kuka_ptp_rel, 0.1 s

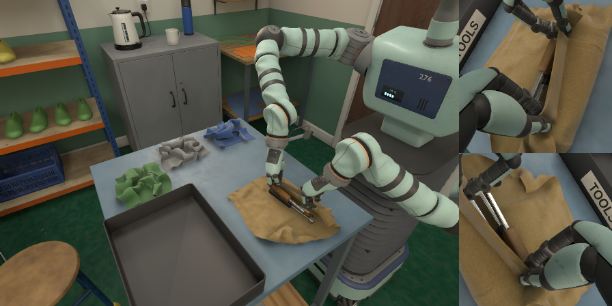R joints 101 48 -102 96 99 -50 63, 521 -67 44, -31 -1 -95, 85 44 -28, 0, tips 13 35 105, 18 45 106, 3 43 105. L joints 49 19 -27 102 81 -125 71, 490 46 44, -31 0 -95, -86 43 28, 0, tips 12 -35 105, 18 -45 106, 3 -43 105. Torso joints 201. Base. Camera 935 335 576, -41 -68 -60, -85 52 -1

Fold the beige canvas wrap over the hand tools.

R: PTP_REL {A1 1.01, A2 0.20, A3 -1.32, A4 1.26, A5 -2.83, A6 1.39, A7 2.22}
R: GRIP(22.5)
R: SET_thumb({thumb_x -0.4, thumb_y -1.9, thumb_z -0.4})
R: SET_index({index_x -0.9, index_y 0.1, index_z -2.0})
R: SET_middle({middle_x 0.2, middle_y 0.8, middle_z -1.5})
L: PTP_REL {A1 -0.67, A2 -0.23, A3 -0.12, A4 1.21, A5 -2.21, A6 0.91, A7 -0.70}
L: GRIP(25.3)
L: SET_thumb({thumb_x -0.3, thumb_y 2.9, thumb_z -0.3})
L: SET_index({index_x 0.1, index_y -5.0, index_z 0.5})
L: SET_middle({middle_x 0.1, middle_y -2.6, middle_z -0.3})
